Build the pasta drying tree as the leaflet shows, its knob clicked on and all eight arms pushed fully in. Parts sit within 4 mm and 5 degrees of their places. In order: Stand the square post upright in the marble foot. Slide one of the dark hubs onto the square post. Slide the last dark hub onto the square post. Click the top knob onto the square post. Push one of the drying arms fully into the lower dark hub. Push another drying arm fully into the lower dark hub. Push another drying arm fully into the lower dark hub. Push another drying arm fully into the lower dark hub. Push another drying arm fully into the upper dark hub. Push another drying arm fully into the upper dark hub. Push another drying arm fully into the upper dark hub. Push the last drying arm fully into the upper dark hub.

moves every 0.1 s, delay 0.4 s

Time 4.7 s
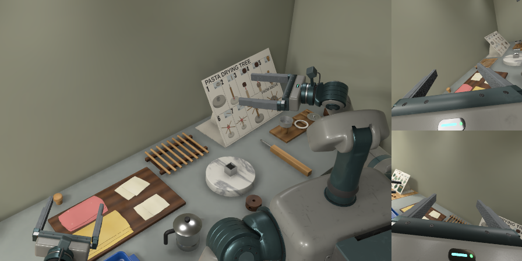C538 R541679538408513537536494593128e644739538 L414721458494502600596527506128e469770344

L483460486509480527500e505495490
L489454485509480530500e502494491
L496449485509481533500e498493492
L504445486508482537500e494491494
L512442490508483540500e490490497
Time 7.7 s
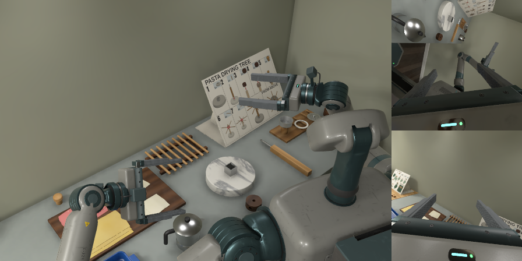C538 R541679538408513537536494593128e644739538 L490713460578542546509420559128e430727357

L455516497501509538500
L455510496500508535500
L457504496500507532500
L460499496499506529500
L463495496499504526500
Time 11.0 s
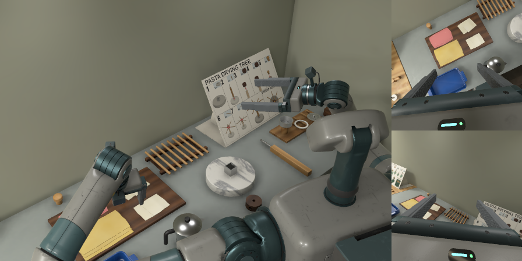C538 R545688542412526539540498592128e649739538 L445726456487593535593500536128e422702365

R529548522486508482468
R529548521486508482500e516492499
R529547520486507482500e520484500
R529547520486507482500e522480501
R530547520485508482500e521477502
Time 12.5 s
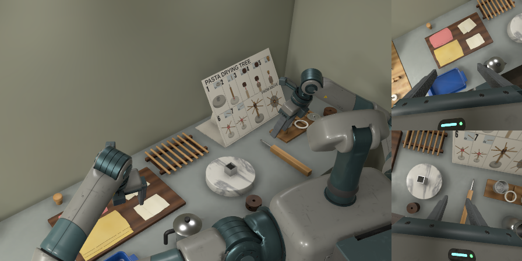C538 R580750570475595518571506570056e671722538 L445726456487593535593500536128e422702365

R510513505e492494504
hold
hold
R501499500500500500500
R501499500
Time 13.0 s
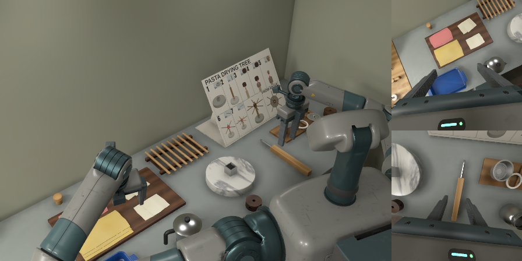C538 R591767577499600501578501562056e668715541 L445726456487593535593500536128e422702365

hold
hold
hold
hold
R501499499
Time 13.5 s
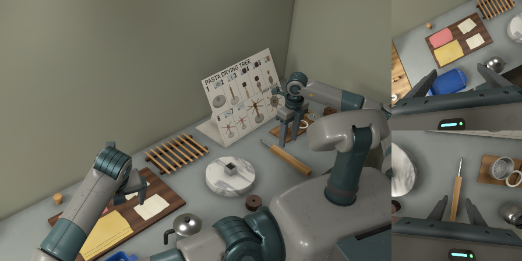C538 R592767577500600500579500562056e667715541 L445726456487593535593500536128e422702365

R502498499
hold
hold
R501499499
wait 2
R500510499
R500520499
R499532499
R500536500
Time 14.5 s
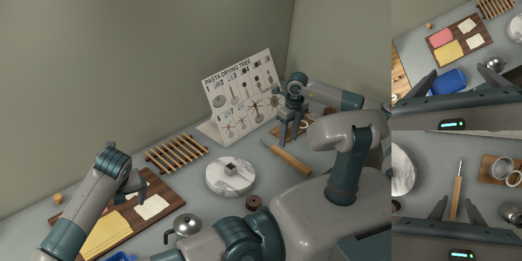C538 R592767577500600500579500562056e668715541 L445726456487593535593500536128e422702365

R500536500
R500532500
R500526500
R501520499
R501512499
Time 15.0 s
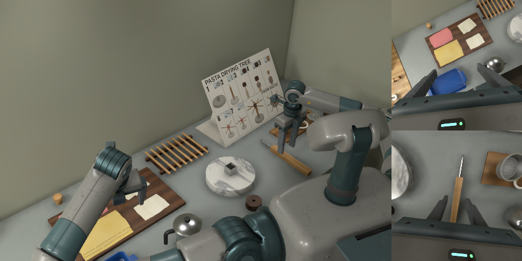C538 R591778577500600500579500562056e667719540 L445726456487593535593500536128e422702365

hold
R501501499
hold
R501499500500500500460
R501499500500500500460
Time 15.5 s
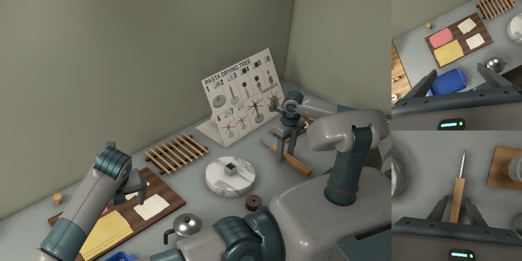C538 R591787577500600500579500562056e667724539 L445726456487593535593500536128e422702365

R501499499500500500460
R501499499500500500477
hold
hold
hold
hold
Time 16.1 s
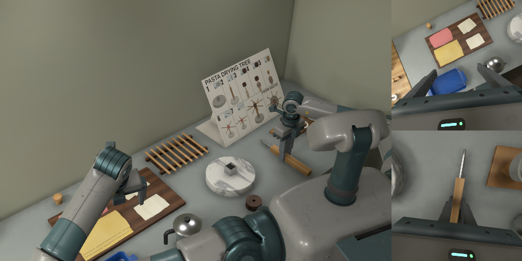C538 R591788577500600500579500562023e667724539 L445726456487593535593500536128e422702365

R501488499
R501477499500500501500
R499467499500498503500
R497465498501496506500
R494464497501492510500
R492463496501490514500
R490462496501488517500
R488460495502487519500
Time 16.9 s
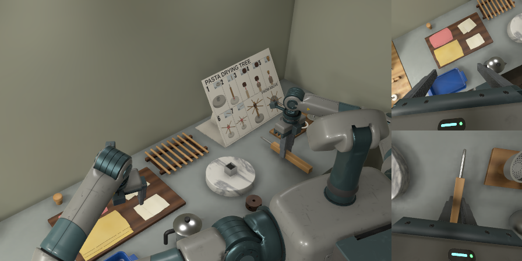C538 R591782577499600500578501562023e668722539 L445726456487593535593500536128e422702365

R486460495502486519500
R485460494502486519500
R485460493502486519500
R484460492502486520500
R484461491502486520500
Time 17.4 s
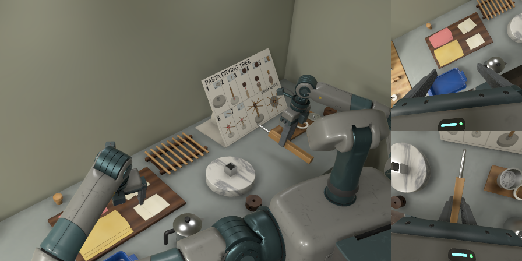C538 R587766576479598501567514573023e675718538 L445726456487593535593500536128e422702365

R483461491501486520500
R481462490501486519500
R480462490502486519500
R478463488502486519500
R477464487502486520500
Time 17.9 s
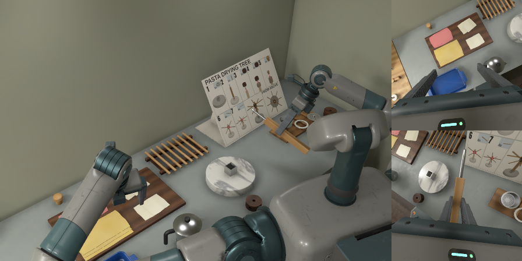C538 R580750573453588497544527585023e682717535 L445726456487593535593500536128e422702365

R476466486502486520500
R474468486502487520500
R472471485502487519500
R470473483502486519500
R468478482502486519500
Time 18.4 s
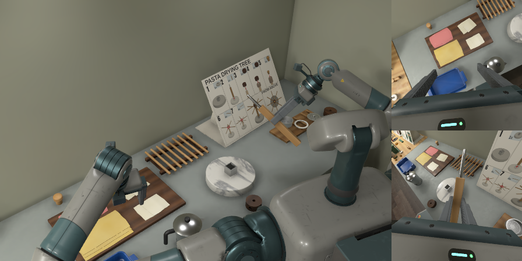C538 R571734569432572486517533593023e682720534 L445726456487593535593500536128e422702365

R467482481502486520500
R466488481501486520500
R466493480501486520500
R466500480501486519500
R467505481502487520500
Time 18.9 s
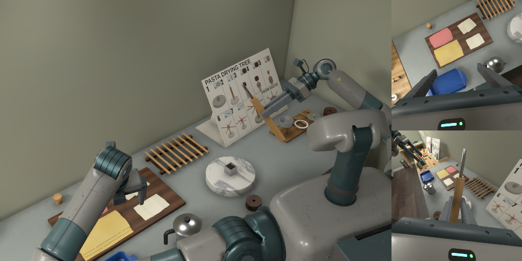C538 R559722563419551473488531594023e675726536 L445726456487593535593500536128e422702365

R470511481502487520500
R473516482502487520500
R477521484502486519500
R480524485502487518500
R486525488502488516500
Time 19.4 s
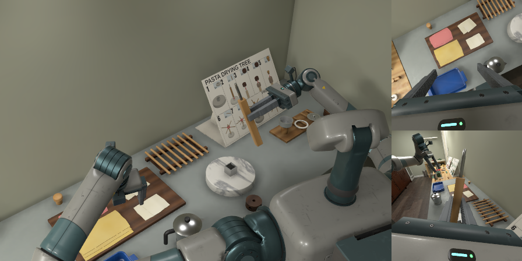C538 R544720555415528456461522589023e661739535 L445726456487593535593500536128e422702365

R492524490501491513500
R497522495501494509500
R500521497
R501514499
hold
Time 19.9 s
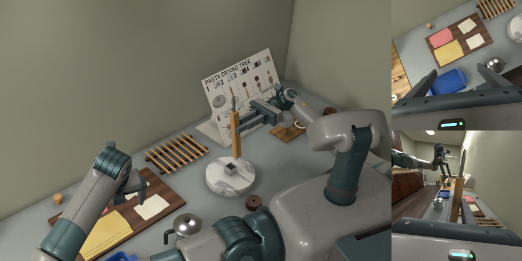C538 R533730548421504439439504579023e642754530 L445726456487593535593500536128e422702365

R501501499
hold
R501499499
hold
hold
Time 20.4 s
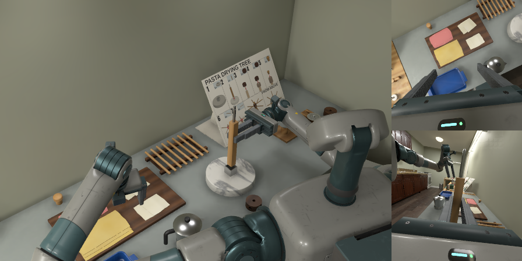C538 R533737547423500436436500577023e640757528 L445726456487593535593500536128e422702365

R502502499500499501500
R502506499
R502509500
R501511500499500501500
R501514500
R501517499
R501519499
